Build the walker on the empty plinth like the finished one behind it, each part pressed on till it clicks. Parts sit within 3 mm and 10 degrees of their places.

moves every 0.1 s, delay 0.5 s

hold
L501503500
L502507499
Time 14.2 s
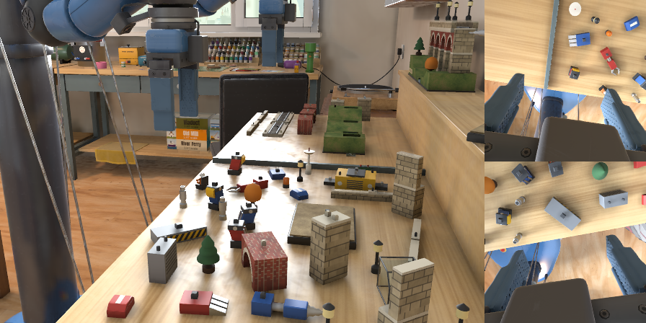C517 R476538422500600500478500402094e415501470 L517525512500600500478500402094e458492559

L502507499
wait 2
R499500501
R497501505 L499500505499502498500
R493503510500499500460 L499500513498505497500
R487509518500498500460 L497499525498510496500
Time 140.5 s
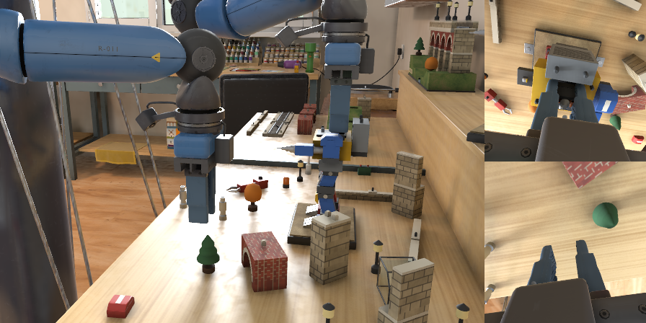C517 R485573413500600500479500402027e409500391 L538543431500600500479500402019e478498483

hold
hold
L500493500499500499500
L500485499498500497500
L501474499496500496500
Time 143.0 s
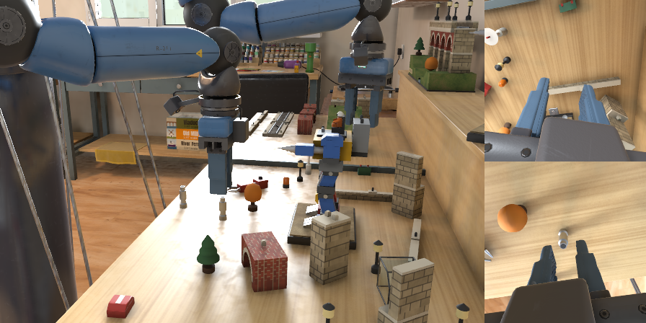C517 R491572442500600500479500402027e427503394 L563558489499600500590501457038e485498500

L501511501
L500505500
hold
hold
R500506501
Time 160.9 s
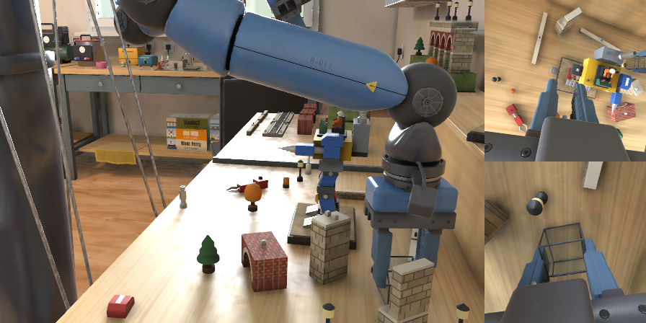C517 R549581380500600500600500496043e476492392 L530517465554582479487483402020e432499518

hold
hold
L500500500
hold
R500499500 L499501500
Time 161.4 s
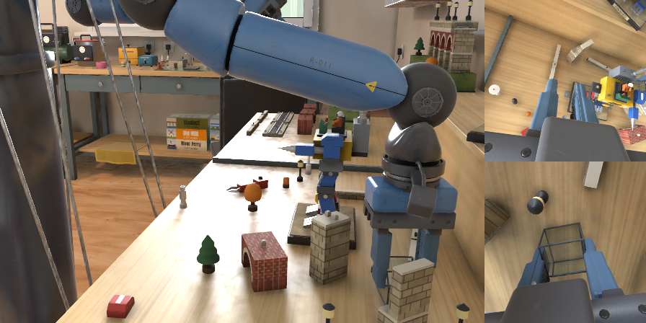C517 R549581380500600500600500496043e476492391 L529516476569569477486482403020e416493521

R500496500 L497506500500503503500
R500491500 L494513501501508507500
R500483500 L489524502505515512500
R500475500 L483534503508522518500
R500468500 L479540505512527520500
R499463501 L477543507515531520500
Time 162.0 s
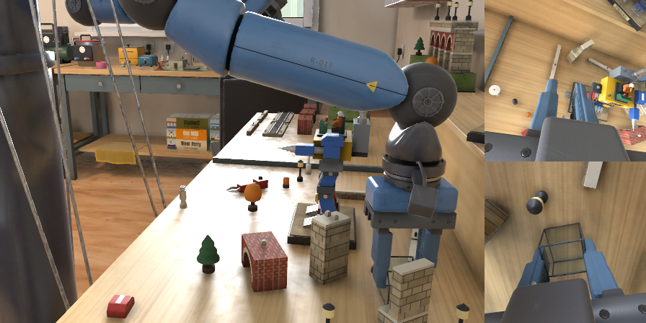C517 R549580380500600500600500496043e476493391 L528518476567570476485482403020e416493520

R494461504500503501500 L476544509519532519500
R488459507500508500500 L478544511521532517500
R479459513500514499500 L481543511521530512500
R471459520500520498500 L484541510519525508500
R467459526501527497500 L489540507513517505500
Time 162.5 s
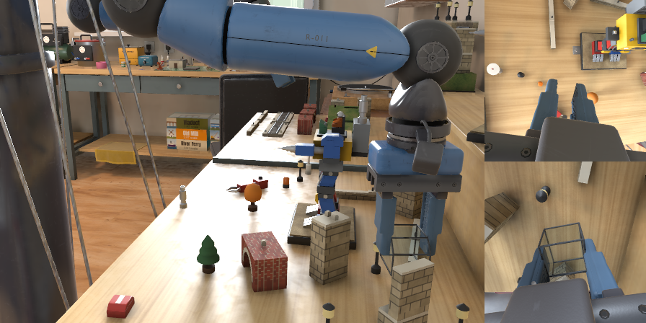C517 R549565380501600500600499496043e471495392 L519537478530591470449489415020e424498509

R466460530502531495500 L494540504507509502500
R470463533503533495500 L498538502503504500500
R477467534504534496500 L500534500
R485474534505534496500 L500524500
R491482535506533495500 L500515500
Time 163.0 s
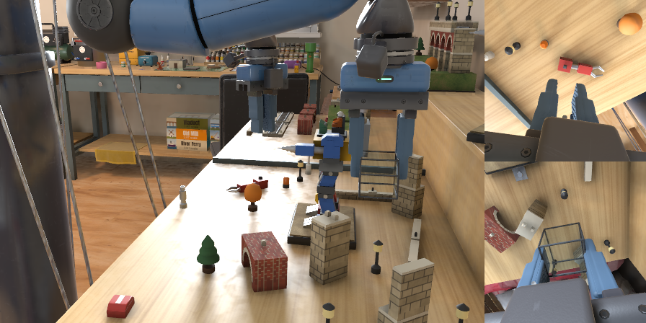C517 R537542389504600499594496465043e457500396 L509561484500600498415499447020e434500511

R497490536507533497500
R503496536507533500500 L500501500
R510499536507533501500
R515500536507532501500 L500500500
R518500532505528503500
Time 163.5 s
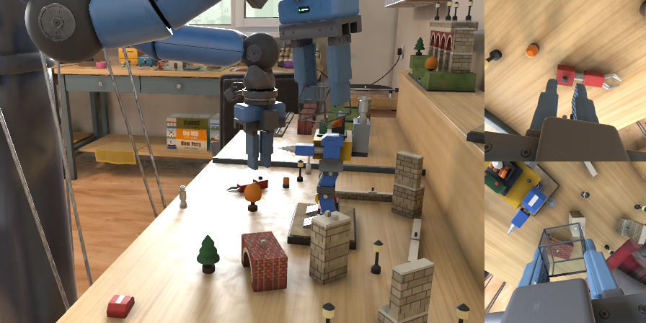C517 R526526407514599501554493416043e446503399 L509577484500600500413500450020e436501511

R518500526503524504500
R514502518502517504500
R509506511501510503500
R504512505500505503500
R500518501499501504500
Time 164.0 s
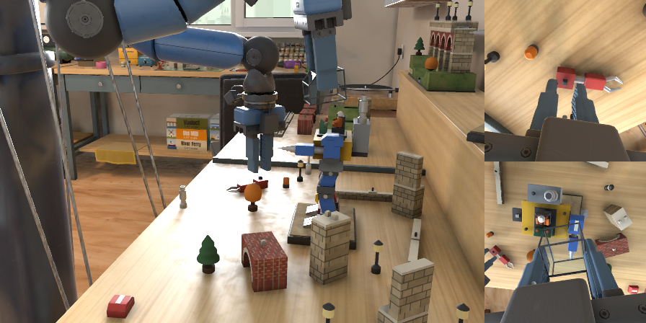C517 R532525426513599503497504400043e454501404 L509577484500600500413500450020e436501511

R498521499499500504500
R498521499499500505500
R498516500499500504500
R499509500499500503500
hold
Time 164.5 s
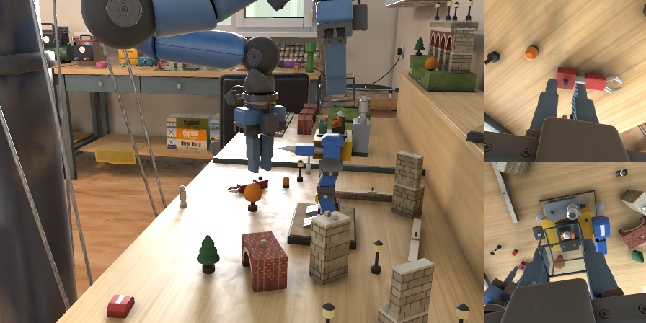C517 R536531432506600502479503402043e461499407 L509577484500600500413500450020e436501511

R500500500
hold
hold
R498500499503500496500
R497501498506500492500
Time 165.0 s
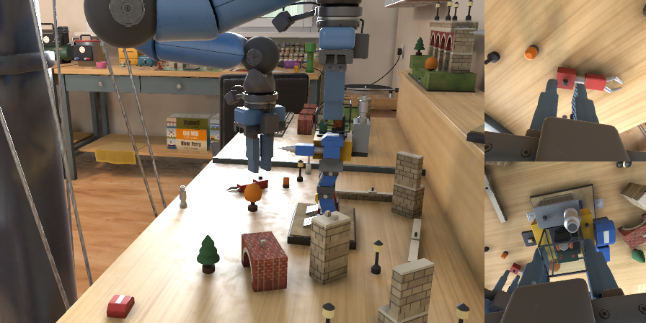C517 R536538432500600500478500402043e462498408 L509577484500600500413500450020e436501511

R497502498
R499503499501500498500
R502502501
R504501503
hold
R502500501
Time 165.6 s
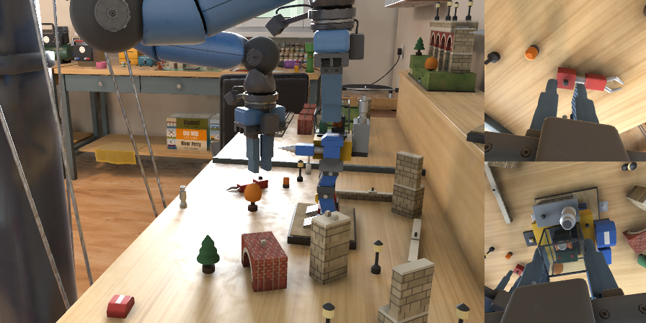C517 R535539431507600506479507403043e457500405 L509577484500600500413500450020e436501511

R502501501499500501500
R502502501498500503500
R502503501497500504500
R501503501496500504500
hold
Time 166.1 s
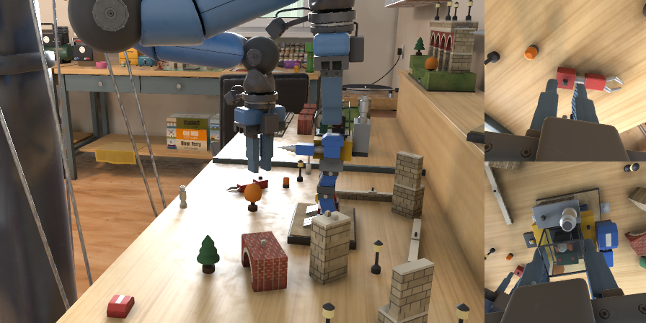C517 R536539432507600505479506403043e457500406 L509577484500600500413500450020e436501511

hold
R500502500
hold
hold
R501505500
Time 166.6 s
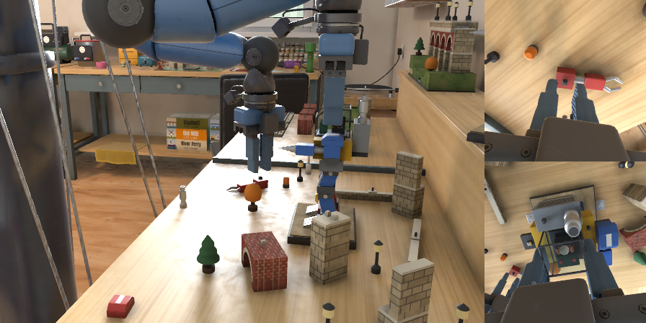C517 R536540432500600500478500402043e462498408 L509577484500600500413500450020e436501511

R500508500
R500510500500500500500
R500513500
hold
hold
hold
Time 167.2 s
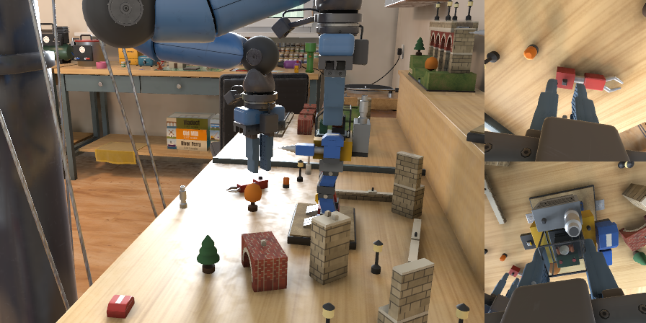C517 R536540432500600500478500402043e462498408 L509577484500600500413500450020e436501511

R500507500
R500502500
R501500500
R501498500
R500497500
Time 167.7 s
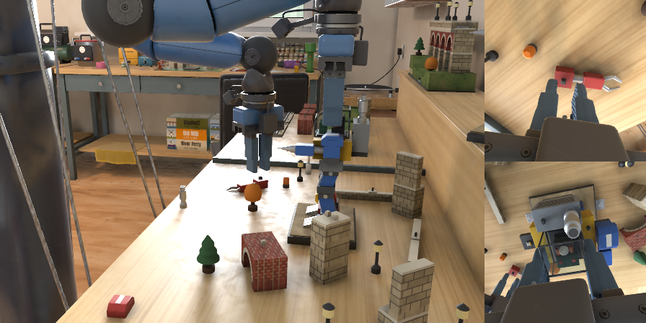C517 R536540432500600500478500402043e462498408 L508577484501600500413501450020e436501511

hold
hold
R500497500500500500510
R500497500500500500508
hold
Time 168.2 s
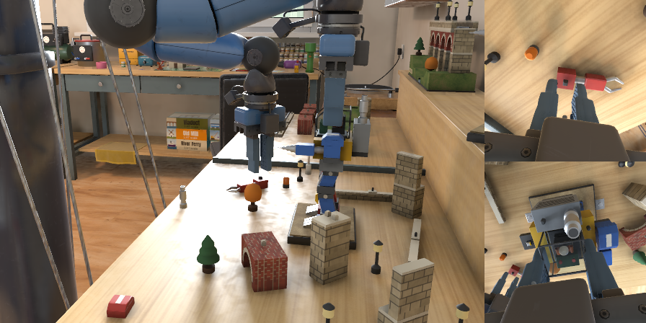C517 R536540432499600500478500402043e462499407 L509577484500600500413500450020e436501511

hold
hold
hold
R500501500
hold
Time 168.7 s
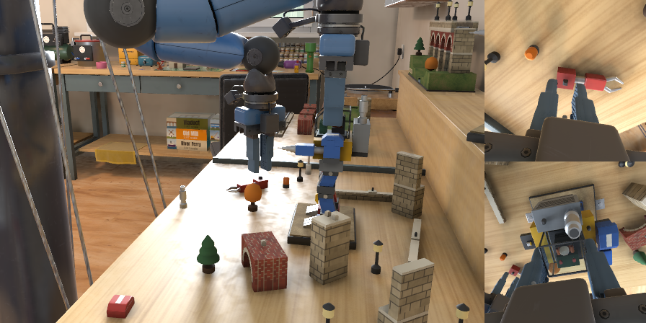C517 R536540432500600500478500402053e462498408 L509577484500600500413500450020e436501511

hold
hold
hold
R500492500501500497500 L499504501500498500500
R501484500501500495500 L499509502500497500500
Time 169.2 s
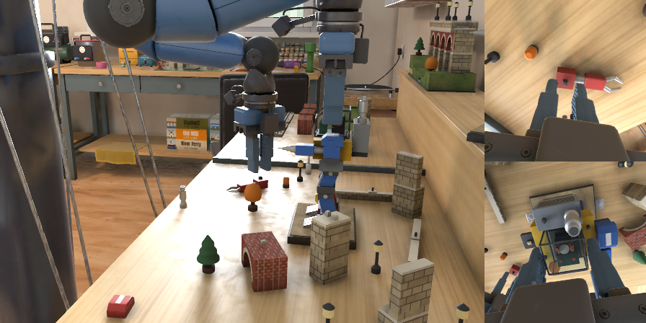C517 R536540432500600500478500402051e462498408 L509577484500600500413500450020e436501511

R500478499501500496500 L499510501500498500500
R497475496501500497500 L500509500500499500480
R490483488501499497500 L500505500
R483496480500499498495
R474509470499499501500
R467520462499499503500
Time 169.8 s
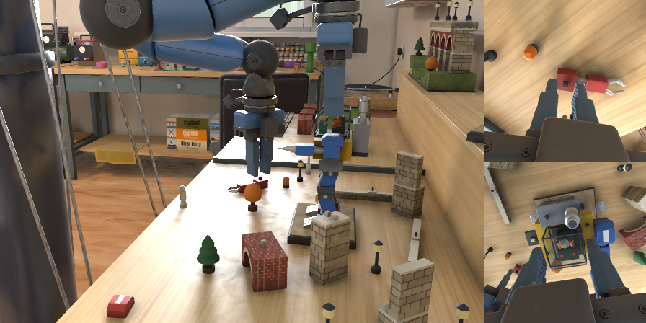C517 R536534432505600502479503402051e460499407 L509580485500600500415500448020e436501511

R463530459499498503500
R463536458498498503500
R463539459498498503500
R463540459499499503500
R463540459499499502500
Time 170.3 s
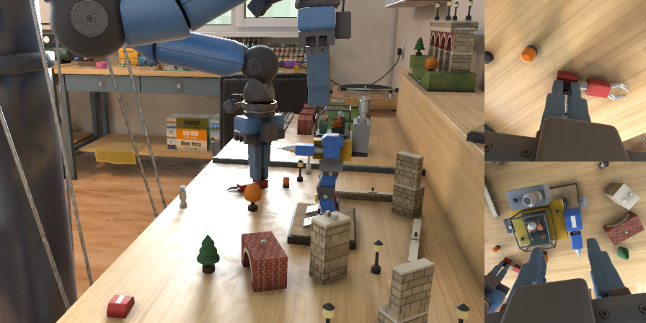C517 R525534419506600502480503402051e448502401 L509582485500600500415500447005e436501511

R464539459499498501500
R464539459499498501500
R465539460
R468537463499498500500
R472532468
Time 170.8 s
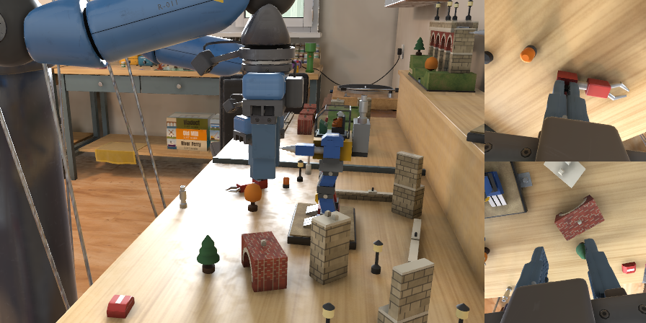C517 R504555396501600501483501401046e424503398 L509582485500600500415500447005e436501511

R480523477
R489514486
R496506494
R499501498
hold
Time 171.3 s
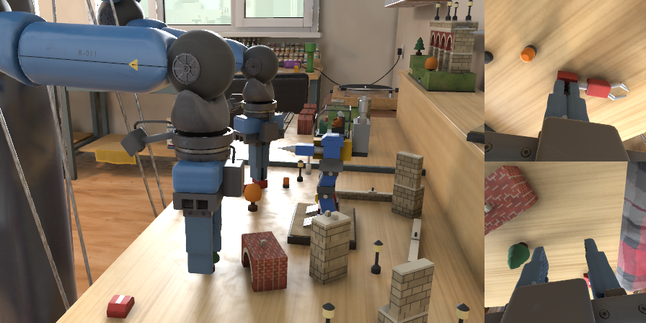C517 R485576375500600501487501401046e414501407 L509582485500600500415500447005e436501511

L500500500
L500499500
L500496500
L500491500
L500482500
L500474500
L500466499500501500500
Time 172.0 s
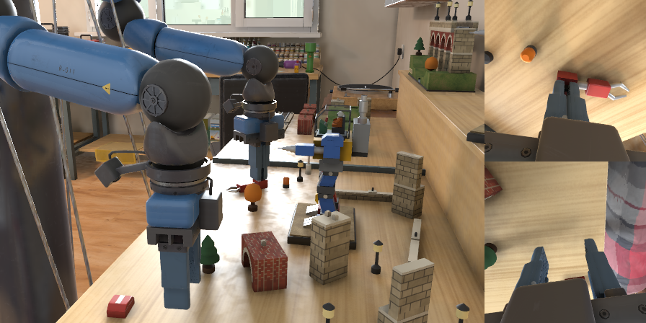C517 R482579372500600500487500401046e414501408 L509582485500600500415500447005e436501511

L502460497500502500500
L507458492500505500500
L513458485500509500500
L519457477500513500500
L525458470499517500500
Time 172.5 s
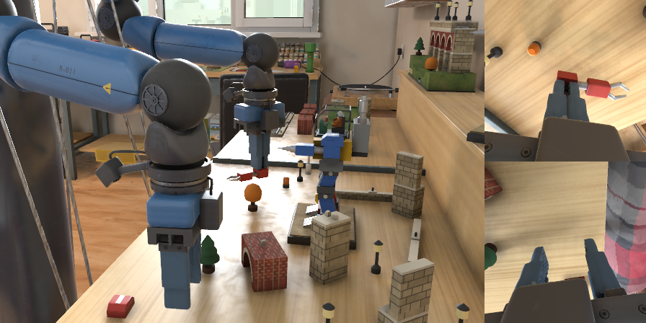C517 R482579372500600500487500401046e414501408 L509570484501600500415501448005e434501511

L528463466499519500500
L530469465500520499500
L530478464500521498500
R500500500 L529487464499521499500
L527496467500520500500
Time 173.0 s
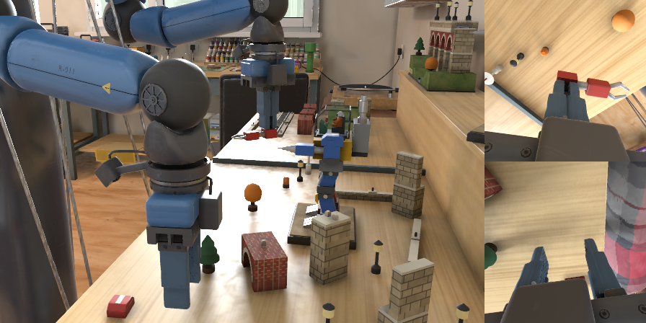C517 R482579372500600500487500401046e414501408 L515548476501600500407501463005e445503508

L525504470500518500500
L519512477500514501500
L513516484501509501500
L507513491501505501500
L502509497
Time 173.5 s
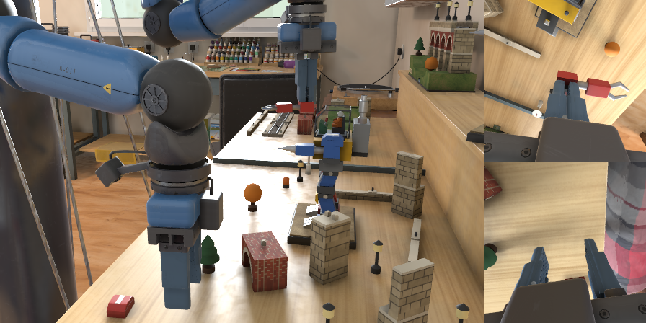C517 R482579372500600500487500401046e414501408 L532536457502600499400502501005e468502496

L500504500
hold
hold
L500500500
hold
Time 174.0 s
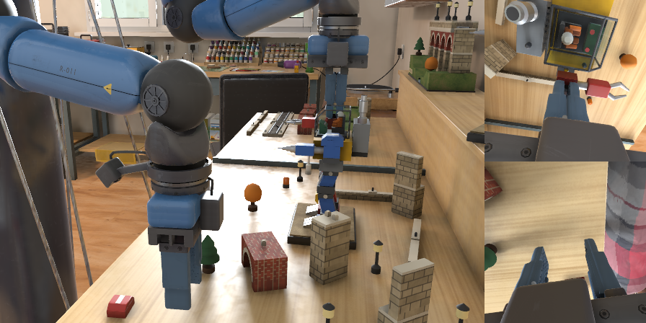C517 R483579372500600500487500401046e414501408 L539542447500600500402500521005e475500491

L499501498500501500500
L498501497
L499501498
L500501499
L500503500
L500505500
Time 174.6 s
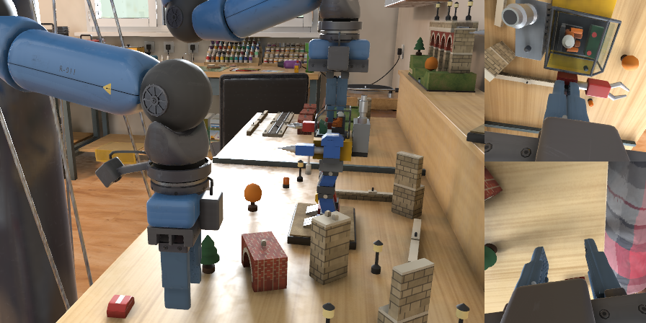C517 R482579372500600500487500401046e414501408 L539543447500600500402500521005e475500491

L499506500
L499505500
hold
L500502500
hold
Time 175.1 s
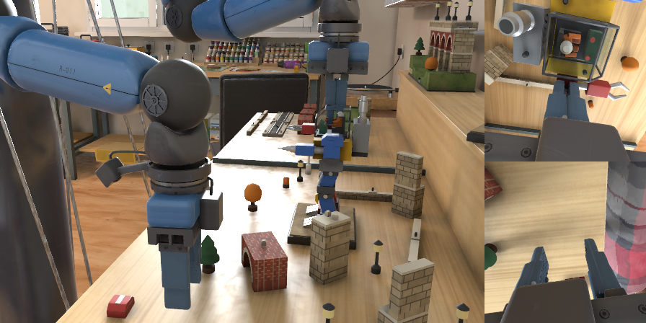C517 R482579372500600500487500401046e414501408 L539545446500600500402500522005e474500491

hold
L500505500
L500509500
L500512500
L499514500
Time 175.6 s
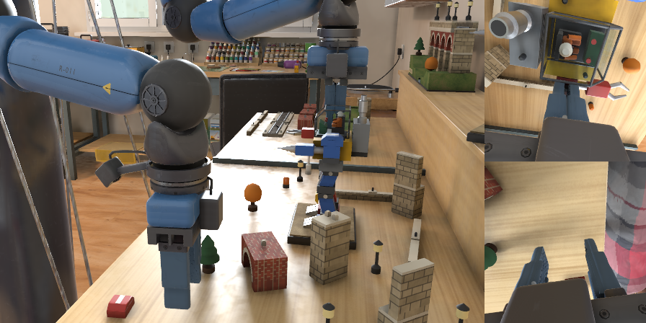C517 R482579372500600500487500401046e414501408 L539546446500600500402500522005e474501491

L499515500
hold
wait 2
L499508500
L499503500
L500500500
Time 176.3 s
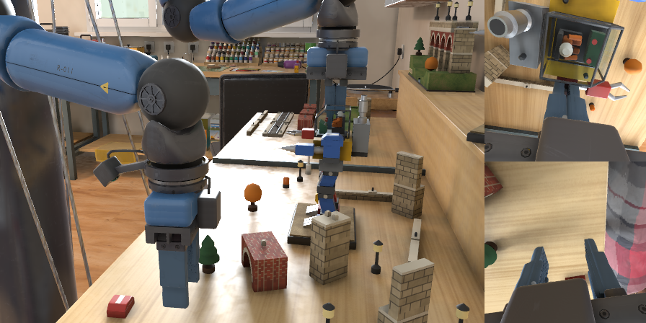C517 R482579372500600499487500401046e414501408 L539546446501600499402501522005e474500491

L499498500
L499498500
hold
hold
hold
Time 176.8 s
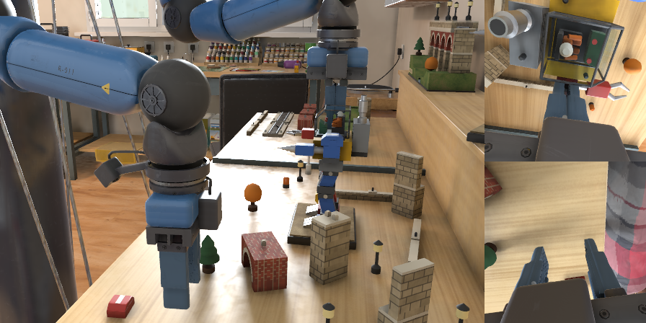C517 R483579372500600500487500401046e414501408 L539546446500600500402500522005e474501491

L500498500500500500510
L500498500500500500508
hold
hold
hold
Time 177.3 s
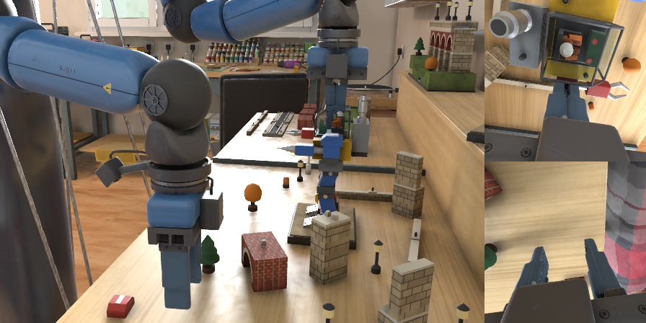C517 R482579372500600500487500401046e414501408 L539546446500600500402500522005e474501491

hold
hold
hold
hold
R497490501500493501500 L499492500
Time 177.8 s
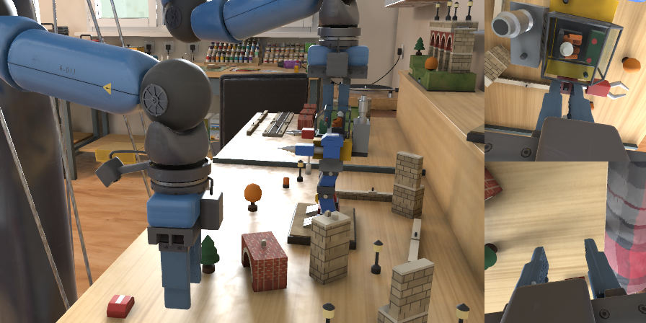C517 R482579372500600500487500401046e414501408 L539545446500600500402500522013e474501491

R493479501500484503491 L499484501500498500500
R487473502500472505500 L500482504500490500500
R481473502499462506500 L500485507500481500514
R479483502498455507500 L500491510500470500500
R478494502496452508500 L499498513500461500500
R478499502495451507500 L500500515500457500500
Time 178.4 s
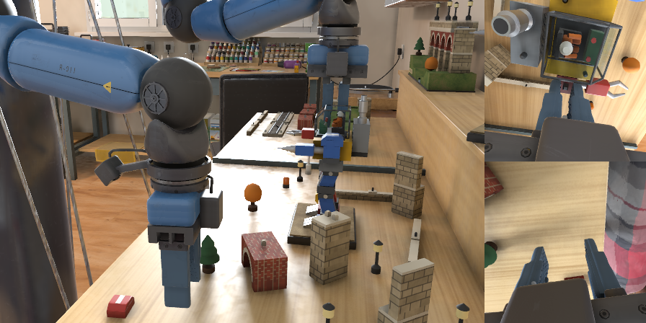C517 R482576372499600500494500400046e413500409 L539543446500600500402500521013e474500490

R479500501494452506500 L500501515500456500500
R481502501493456504500 L499504515500455500500
R485505501494462502500 L499509515500456500500
R490515501496474501500 L500518514500459500500
R495524501498487501500 L500526512500463500500
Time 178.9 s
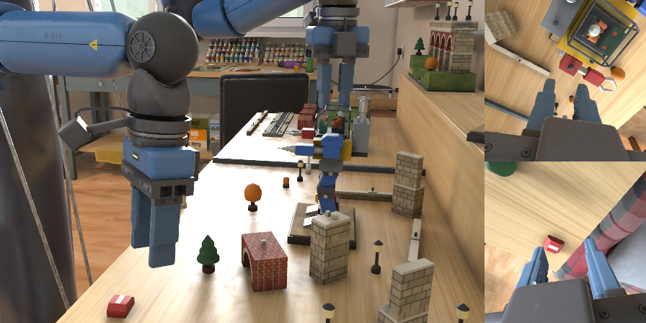C517 R471567373490599490567499426046e403497411 L539538451500600500405500469027e473501493

R499524500499495500500 L501523509500472500500
R501517500 L501515506500483500500
R500509500 L500508503500492500500
hold
hold
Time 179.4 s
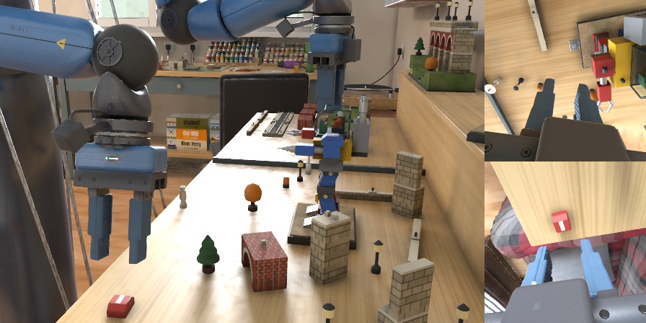C517 R463572374496597475599500484037e392493410 L539544459500600500458500409027e469502496

hold
R500505500
R501511500501500501500
R501510500
R500507500500500500500
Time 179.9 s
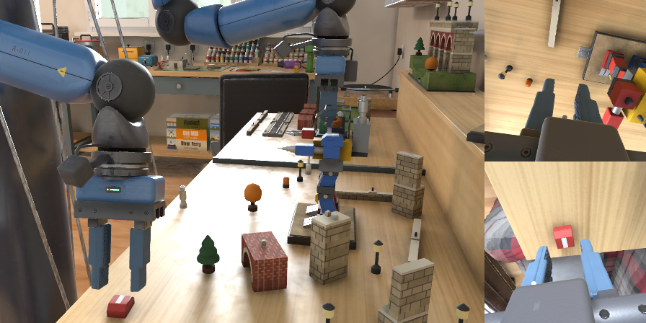C517 R463578374497597474599499487037e393493410 L539550462500600500480500402027e468502497

R500507500
R500508501
hold
R500501500
hold
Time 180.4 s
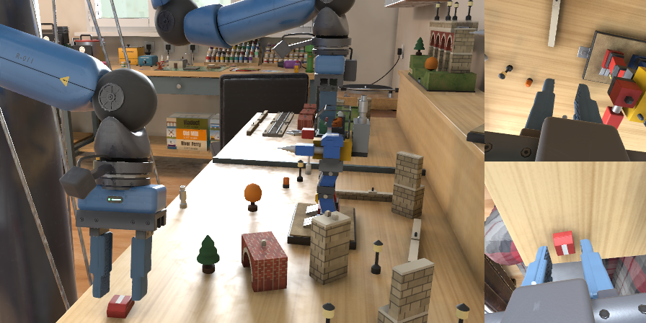C517 R463582374496597475599500487037e394494410 L539550462500600500479500402027e468502497

R500500500500500500463
hold
hold
hold
hold
